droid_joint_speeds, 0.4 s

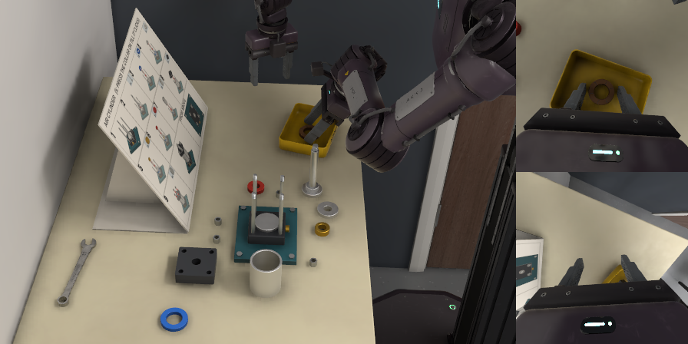R joints 99 52 -128 102 -58 -1 -157, 448 -285 934, 0 0 -100, -91 -43 0, 70. L joints 36 -7 -90 79 -38 -84 -52, 351 -174 870, 53 0 -85, 0 -100 0, 59. Torso joints 850. Base. Camera 424 1305 1995, 2 -76 -65, -100 -4 2

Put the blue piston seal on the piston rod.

[0.00, 0.00, 0.00, 0.00, 0.00, 0.00, 0.00, 0.36, -0.06, 0.02, 0.11, 0.12, -0.08, -0.13, -0.03, 0.47, 0.000, 0.000, 0.000, 0.000]
